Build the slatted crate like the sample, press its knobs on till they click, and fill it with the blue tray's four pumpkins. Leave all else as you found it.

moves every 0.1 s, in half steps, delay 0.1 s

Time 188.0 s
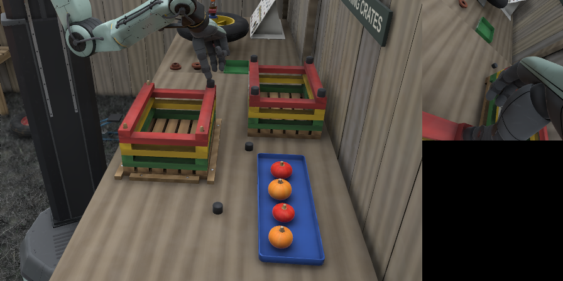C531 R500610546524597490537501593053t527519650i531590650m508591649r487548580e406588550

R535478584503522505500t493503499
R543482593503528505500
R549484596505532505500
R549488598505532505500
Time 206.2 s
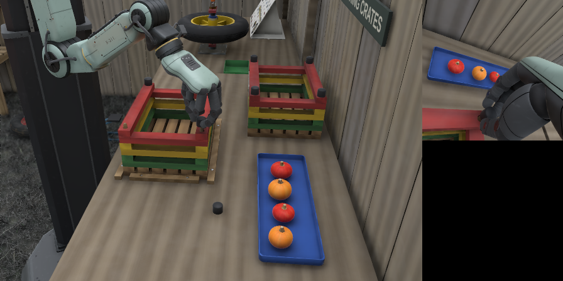C531 R491613468500600500583500444016t520537648i531572650m508572650r486551568e397594521

R500508502
R500510500t501511497m500496498
R500512500t501512497i499494498m500495498
R500512500i499493498
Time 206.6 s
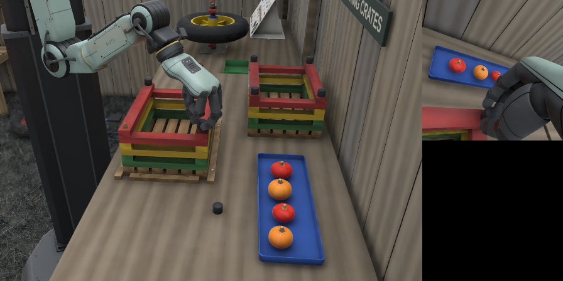C531 R491615469500600500583500444015t519538648i531572650m508572649r487551567e397594522

R500510500
R500506500
hold
hold
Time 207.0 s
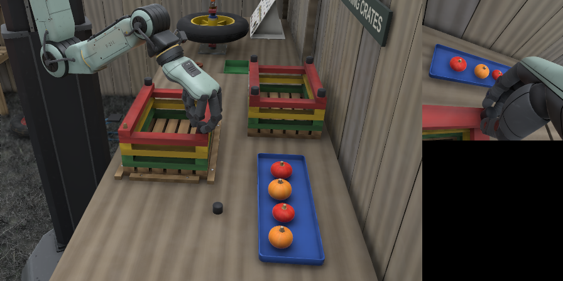C531 R491616469500600500583500444015t519538648i531571650m508572649r487551567e396594522

R500502500t501505499i499497499m500498499
Rt500499500i500499500m500499500
Ri500501500m500501500
hold
R500500500t500499500i500501500m500501500
R500496500i500502500m500502500
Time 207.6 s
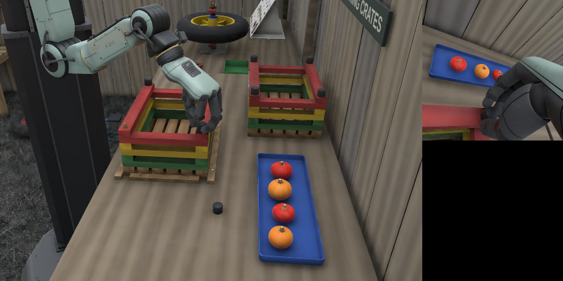C531 R491616469500600500583500444019t519536648i531573650m508573649r487551567e396594522

R502486498t500495500i500506500m500506500r500500501
R505478497t500492500i500511499m500510500r500498506
R511472491r500499506
R520474485t500497500i500505500r500499506
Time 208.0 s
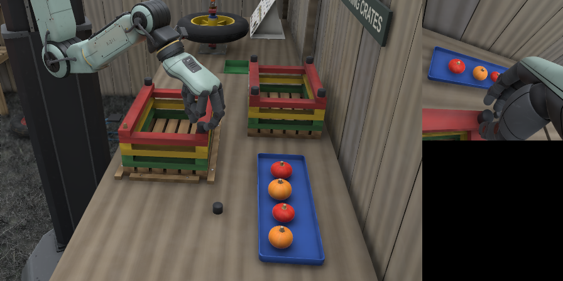C531 R492612468500600500583500444035t519529649i531582650m508582650r487550572e399593521

R525486481r500499506
R525502483r500499506
R516510490r500499504
R505516497
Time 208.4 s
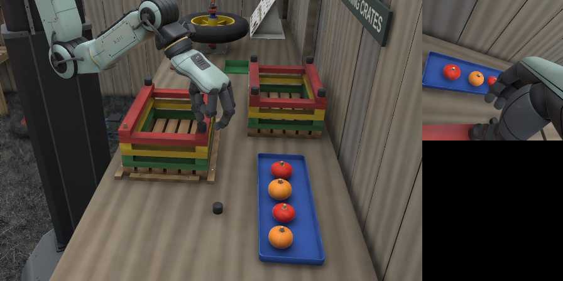C531 R497611464500600500583500444037t519528649i531584650m508584650r487549579e404592517

R500520500t501501500r500500501
R498526500
R500532498
R500536498
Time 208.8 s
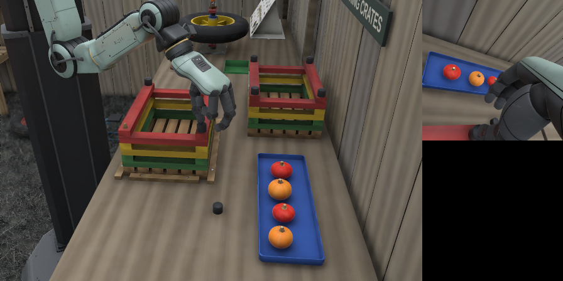C531 R497612465500600501583500444037t519528648i531584650m508584650r487549580e404592517

R500538500t500502501
Rt500503501
hold
Rt501503501
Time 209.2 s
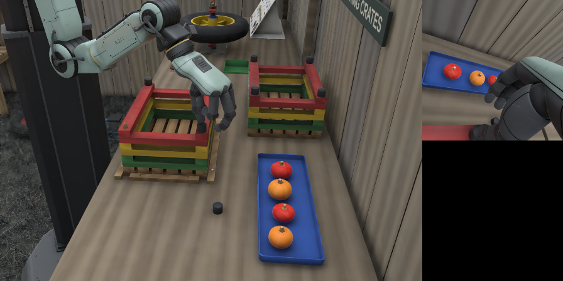C531 R497612465499600502583501444037t519528648i531584650m508584650r487549580e405592517

R500534498t501500501i500503500m500503500
R500516498t501496501i500506500m500506500
R501498496t501494501i500507500m500506500
R501490482497496495500t501492500
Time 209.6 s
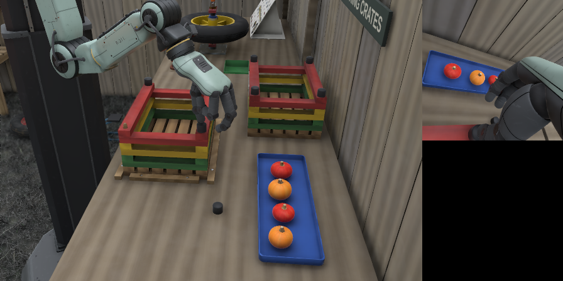C531 R497612464499600502583502444042t520527649i531588650m508588650r487549580e405592517

R499492464497492495500
R499510449498490498500t500498499
R502532440498488500500t499501500
R505554434498486500500
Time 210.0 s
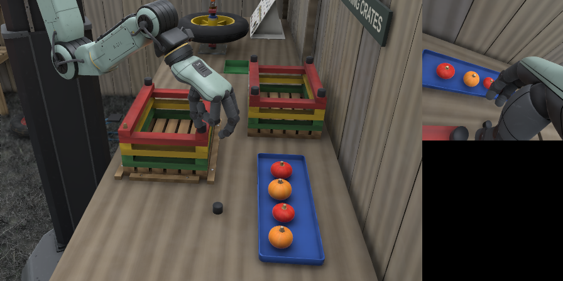C531 R498614454500600500587500450051t520521649i531591650m508590650r487549580e407591512

R507570434500486500500
R506578440500486498500
R506580446498486498500
R505576452498488500500
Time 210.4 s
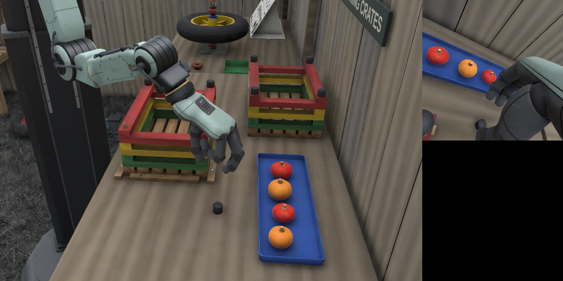C531 R499631440500600501592501460050t519522649i531591650m508590650r487549580e409590506

R506568458498490500500
R506552471498492498500
R503534482
R499516492498498500500
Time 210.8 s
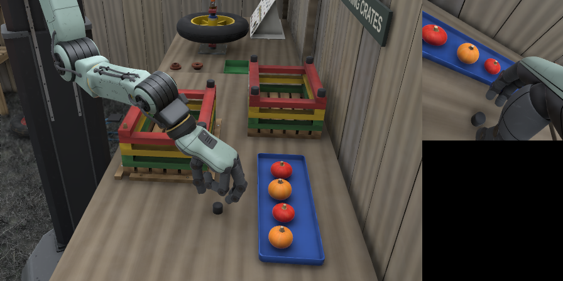C531 R500642433500600501594500466050t519522649i531591650m508590650r487549580e412588502

hold
hold
R502500500
R502504500t500502500i500497500m500499500
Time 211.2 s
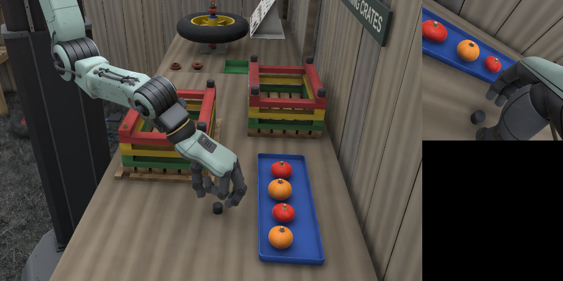C531 R500643433500600500594500466050t519522649i531591650m508590650r487549580e412588502

R503518505t500506500i500494500m500495500
R503534508t500509500i500491500m500492500
R503538506t500511499i500490499m500490500
R502530502t500511500i500489500m500489500
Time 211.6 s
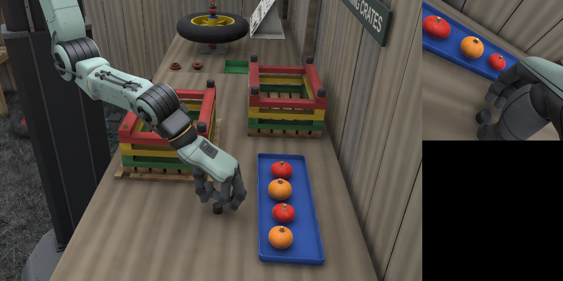C531 R501648434500600500594500466037t520528649i531584650m508584650r487549580e412588502

R500516500t500510500i500494500m500489500
Rt500503500i500496500m500495500
Rt500503500i500496500m500496500
Rt500508498i499495499m500497499r500500499
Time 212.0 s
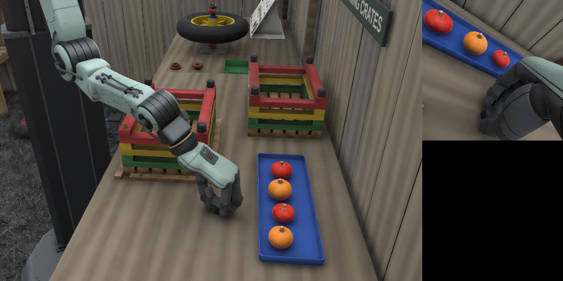C531 R501651434500600500594500466019t520537649i531575650m508575650r487549580e412588502

Rt501517495i498492498m500493497r500500496
R500498500t501518494i498493497m500493496
R491484505500496500500t501512496i499495498m500495497r500500496
R482470512500494500500t501509497r500500497
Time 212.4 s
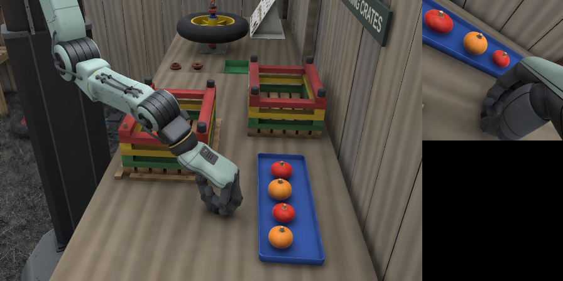C531 R500650435500600500595500468015t520540648i530574650m508574649r487549576e411589503

R469460520500490500500r500500497
R454456528500486500500t501514496i499493498m500493497r500500497
R443450534500484500500t501518494i499491497m499491497r500501497
R436448541502482500500t501520493m499490496r500501497
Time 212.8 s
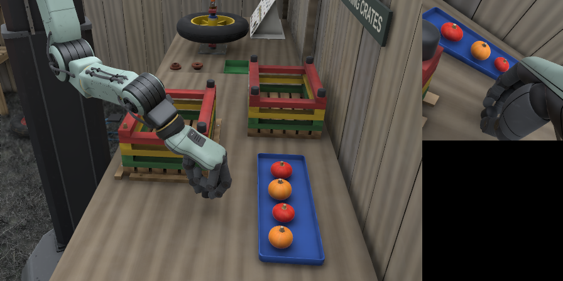C531 R492641439500600499597499475015t520539648i531573650m508574649r487549572e407590506

R429446547502480500500i498490497r500501497
R423444548502478502500r500501497
R420446549502478502500t501518494
R420448551502478502500
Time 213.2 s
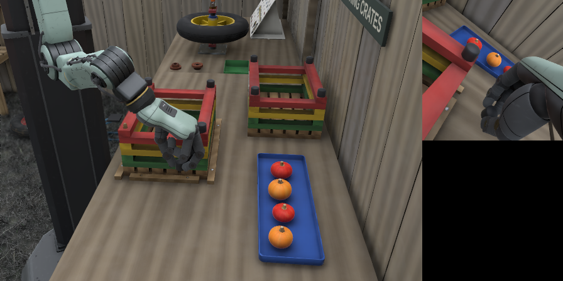C531 R476629450501600499599499490014t520540648i531573650m507574649r487550569e398593515

R420448551502478502500r500501499
R422450550504478503500
R427456546504480503500
R431460543502482502500t501517495i499491497
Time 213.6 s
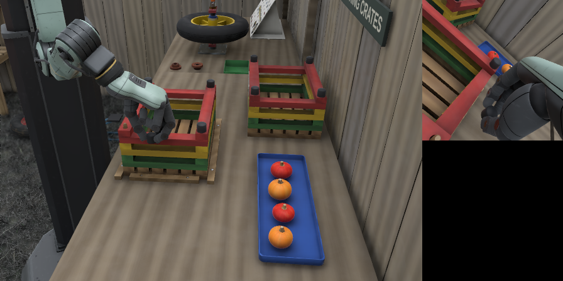C531 R459617461501600499600499506014t519540648i531573650m507574649r487551567e391594523

R440468538502484502500m500491497
R451476533502488502500t501516495
R464486523502492502500
R478494515502494502500t501515496i498492498
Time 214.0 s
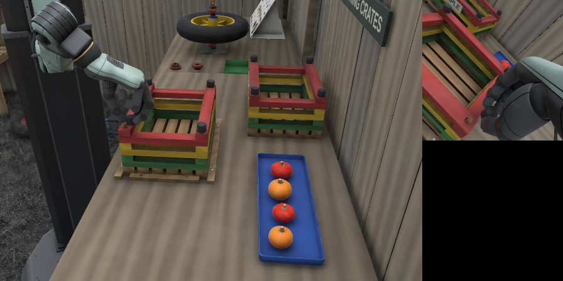C531 R446611469501600499599499517014t519540648i531573650m507574650r487551567e388594529

R489500507t501511496i498494498m500493497
Rt500508498i499496499m500495498
hold
hold
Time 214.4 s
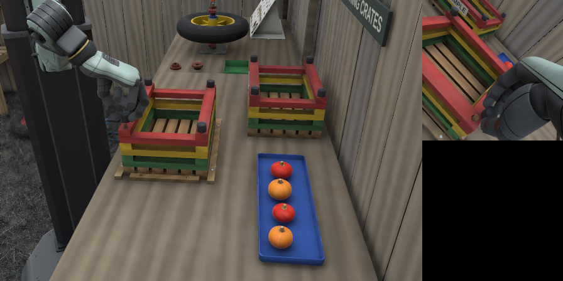C531 R445611470500600500598500518015t519539648i531573650m508573650r487551567e388594530

R497506508
R492512513m500496498
R492510513
R495508507
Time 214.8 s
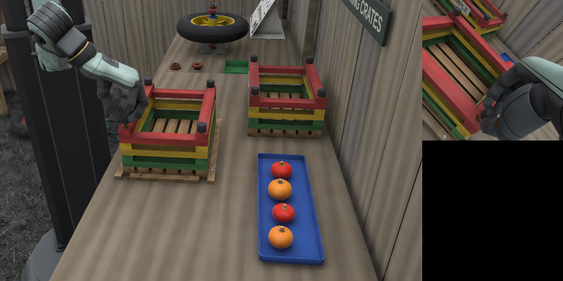C531 R444612472500600500598500518016t519539648i531573650m508574649r487551567e386594533

R497508504
R500508500
R500510500
R500512500
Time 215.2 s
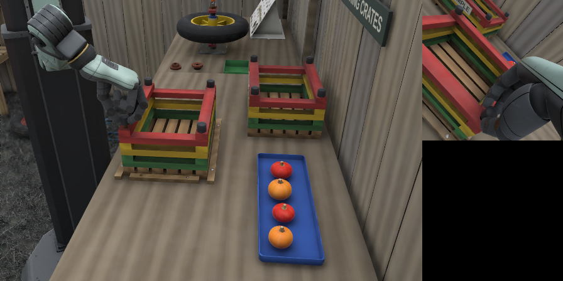C531 R444614473500600500598500518015t519539648i531573650m508574649r487551567e386594534

R500512500
R500510500
R500506500
hold
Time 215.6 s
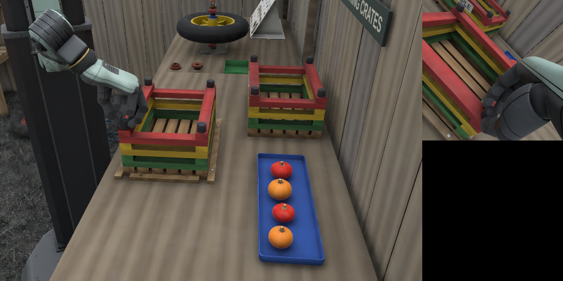C531 R444616473500600500598500518015t519539648i531573650m508574649r487551567e386594535

hold
R500502500t500504499i500498499m500498499
Rt500499500i500500501m500499500
Ri500501500m500501500
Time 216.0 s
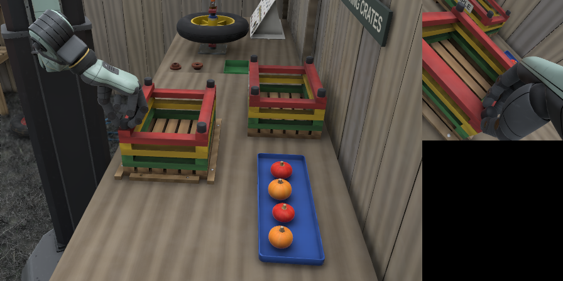C531 R444616473500600500598500518016t519539648i531573650m508574649r487551567e386594535

Rt500499500
R500500500t500499500i500501499m500501500
R500496500t500499500i500502500m500502500
R502486500t500495500i500506500m500506500r500500501
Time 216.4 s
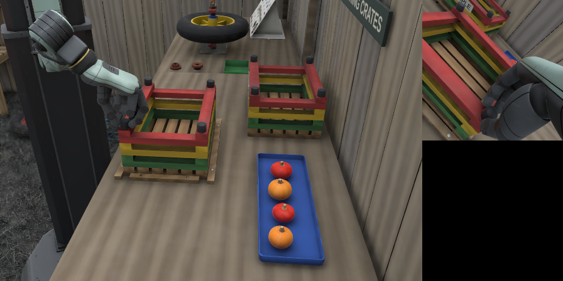C531 R443616473500600500598500518020t519537649i531575650m508576650r487551567e386594535

R506478501t500492500i500509500m500509500r500498506
R516472502m500506500
R526474504t501496500r500499506
R532486504r500499506
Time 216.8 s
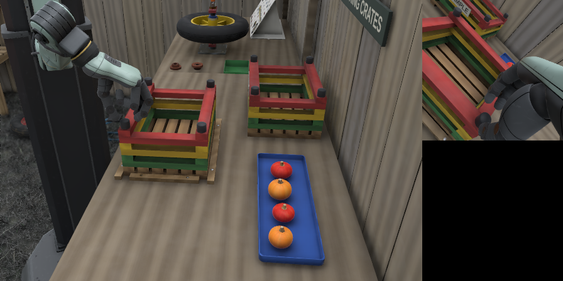C531 R446611473500600500598500518035t519529649i531583650m508583650r487549573e386594533

R532500504r500499506
R520510503
R506516501
R498518500r500500501
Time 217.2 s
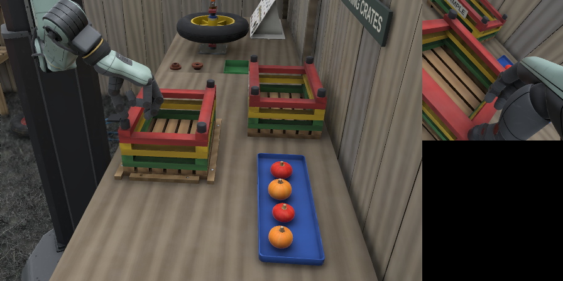C531 R451611474500600500598500518036t520528648i531584650m508583650r487548579e387594530

R498526500
R500532500
R502536500t499499501
hold
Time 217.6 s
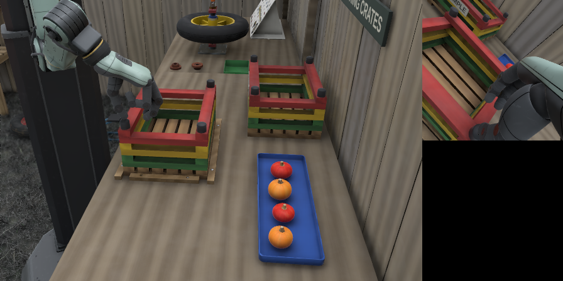C531 R451612474498600499598502518035t520529648i531584650m508583650r487548580e387594531

hold
hold
R502514498t499493502i499505500m501506500
R505494497t499488502i499508500m501509500
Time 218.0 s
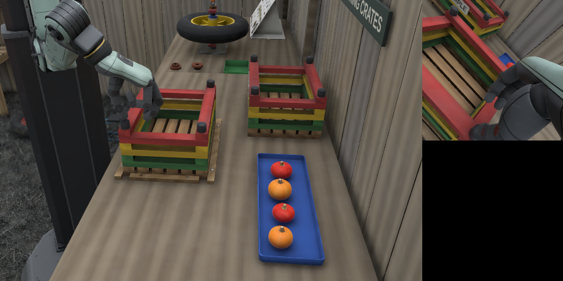C531 R451612474497600499598503518035t519529648i531584650m508583650r487548580e387594530

R516486484503506492500t500482501i500511500m500511500
R529484470501514492500t500488500m500507500
R545490456501522494500t501497499i500504500
R560500446501528494500t500503499
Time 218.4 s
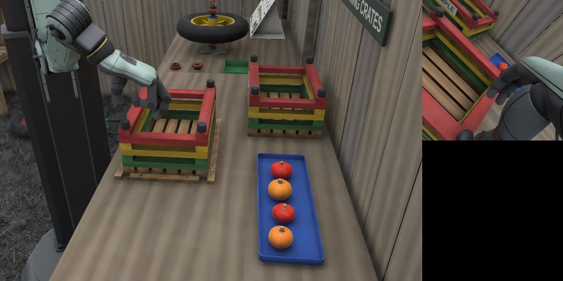C531 R457610468501600501600499508063t519514649i531595650m508595650r487548580e390594525

R571510439499534494500
R578516436497536492500
R582520437497536490500
R582522435497538490500
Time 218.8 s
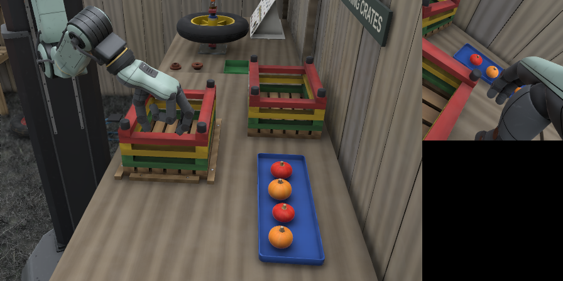C531 R474613454506600500598494482060t519517648i531595650m508595650r487548580e395593518

R580524434495538491500
R582528437493536489500
R584530437493536489500
R581530439493538489500
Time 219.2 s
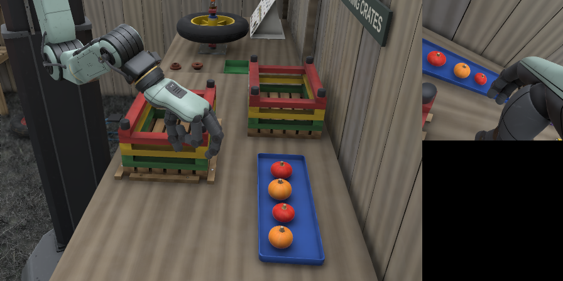C531 R492619439511599496589488456060t519517648i531595650m508595650r487548580e402592512

R581530439491538491500
R581532439491536491500
R583532439491536491500
R583534439491538493500
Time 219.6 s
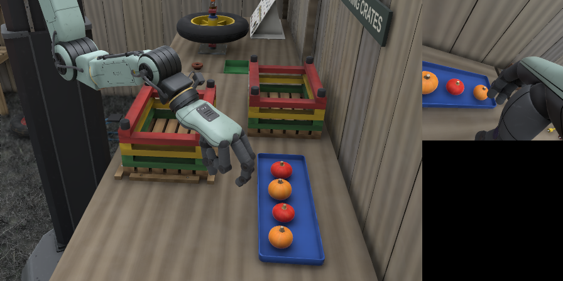C531 R508625427514598489575482436060t519517648i531595650m508595650r487548580e410590507

R579530444491536493500
R572526450493532495500
R563524456492530497500
R556522459492528497500
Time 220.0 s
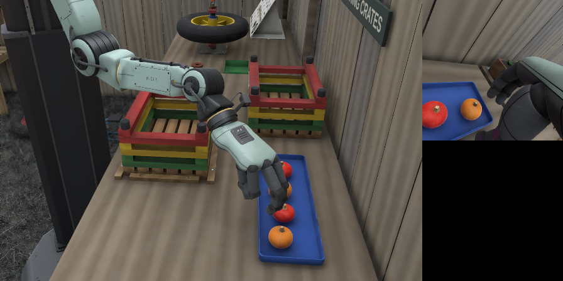C531 R526632413514597480553476419060t519517648i531595650m508595650r487548580e429581497

R547518468494522497500
R533510478496516497500
R518504488496510497500
hold
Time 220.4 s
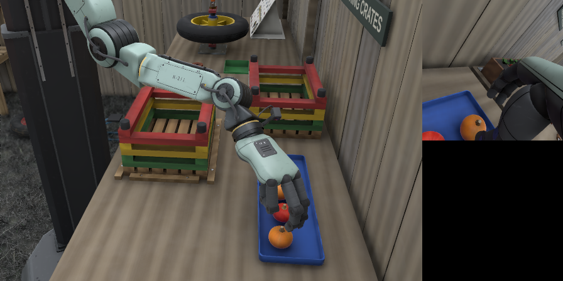C531 R533635408513596476541473413060t519517648i531595650m508595650r487548580e439574493

R500500500
hold
hold
R500508500
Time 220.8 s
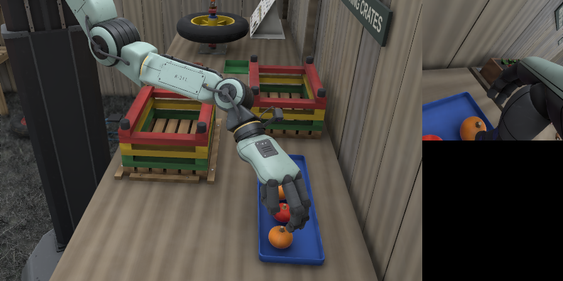C531 R533635407513596475541472413060t519517648i531595650m508595650r487548580e439574493

R498522500
R496538499
R496550497500500502500
R498548500
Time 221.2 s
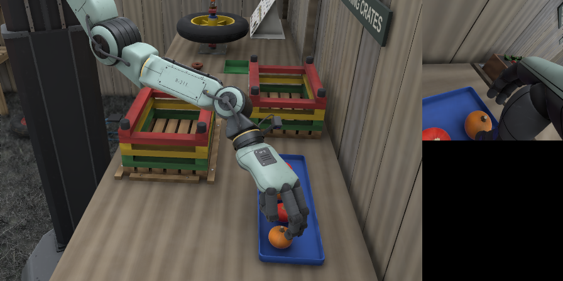C531 R533643407512596475541472413060t519517648i531595650m508595650r487548580e441573492

R500534500
R500520502
hold
hold
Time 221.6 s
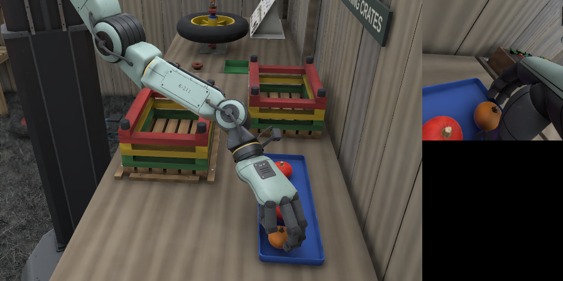C531 R533648407512596475541472413059t519518648i531595650m508595650r487548580e443571491

hold
Rt501499500
Rt501499501
R498502500500500500500
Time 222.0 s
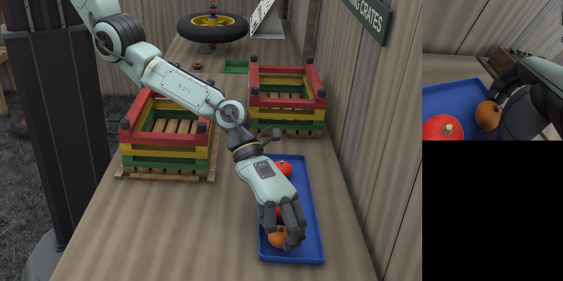C531 R533648407512596475542473413059t519518648i531595650m508595650r487548580e442571491

Rt501498501
hold
hold
hold
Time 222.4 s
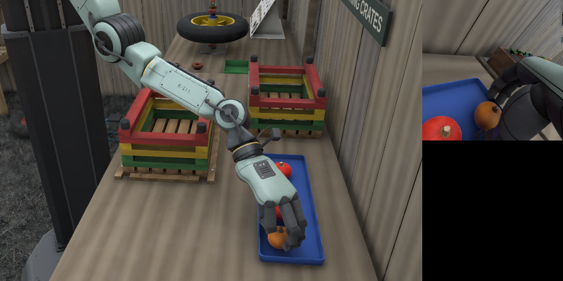C531 R533648407512596475542473413059t519518649i531595650m508595650r487548580e442571491

hold
Rt501497500
hold
hold
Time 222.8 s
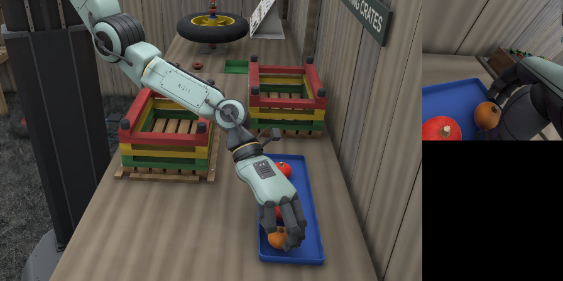C531 R533648407512596475542473413059t519518649i531595650m508595650r487548580e442571491

hold
hold
Rt500503500i500497500m500497500
Rt500507500i500493500m500493500
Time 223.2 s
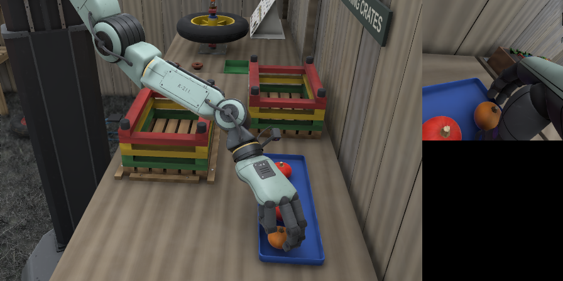C531 R533648407512596475542473413058t520518649i530595650m508595650r487548580e442571491

Rt500510500i500490500m500490500
Rt500501500i500499500m500499500
Rt500504499i500498500m500498500r500500499
Rt500507499i500498500m500497499r500500496
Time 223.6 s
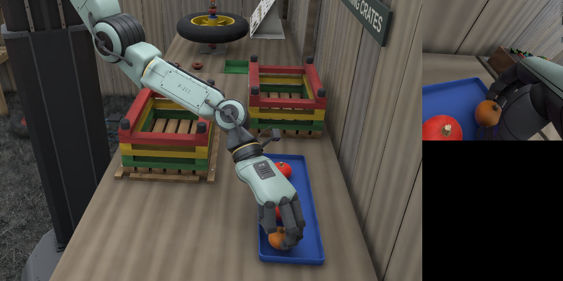C531 R533648407512596475542473413047t520524649i531589650m508589650r487548580e442571491

Rt501510498i500495499m500494498
Rm500495499r500500496
R501490504t501509498i499495499m500494499r500500497
R500476514500502500500r500500497
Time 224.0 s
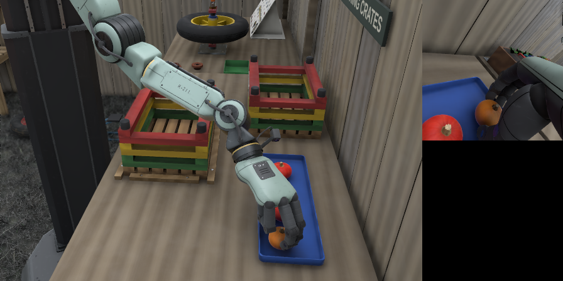C531 R533647408512596475542473413043t520526648i531587649m508587650r487549575e442572491

R494462527t500509499r500500497
R485456538502502500500m500495499r500501497
R476452543
R469450546504502503500i500496500r500501497
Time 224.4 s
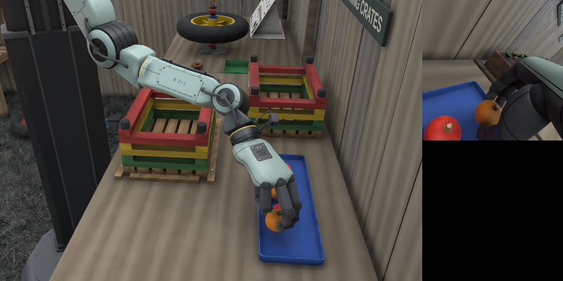C531 R531639414512596476540473412043t520525649i530587649m508587650r487549571e437577496

R467450550
R462446555504500503500
R455444564506502503500t500510498r500501498
R452440570506502503500
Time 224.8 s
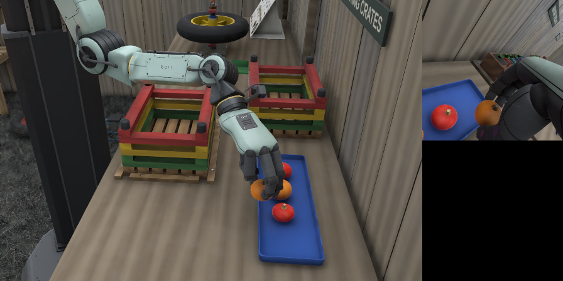C531 R521626428510597479539476411043t520525649i531587650m508587650r487550569e424586507

R450440572506502503500
R447442575505502505500
R447448577507502505500
R446452579507502505500
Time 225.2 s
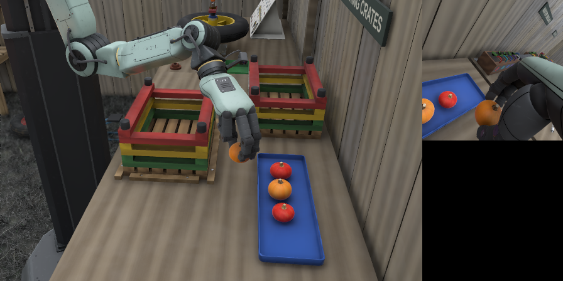C531 R510614445508598482539480410042t520526648i531587650m508587650r487551567e415590515

R446458581507500505500
R444466585507500505500
R441474587509502505500
R441488589510502503500
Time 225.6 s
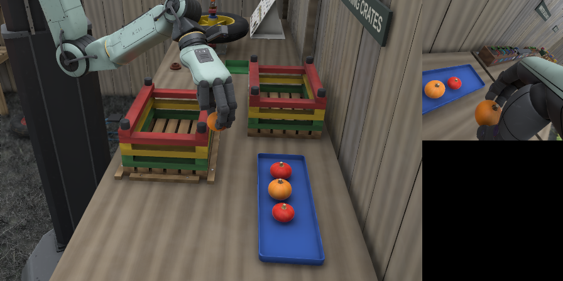C531 R499606461506599486539485409042t520526648i531587650m508587650r487551567e408592520

R443504589508500503500
R445520587507500505500
R447534588507500505500
R452546586507498505500
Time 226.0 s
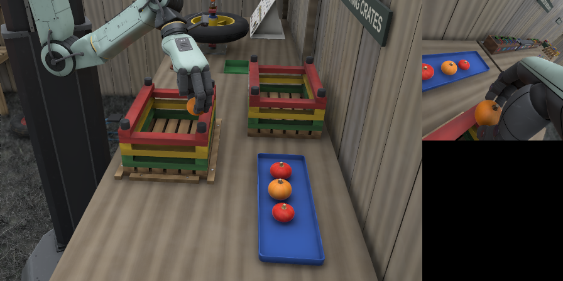C531 R487608481504600491539490408042t520526648i531587650m508587650r487551567e395594525

R456556581507498505500
R463564578508500503500
R473572575508498503500
R482574570508498503500
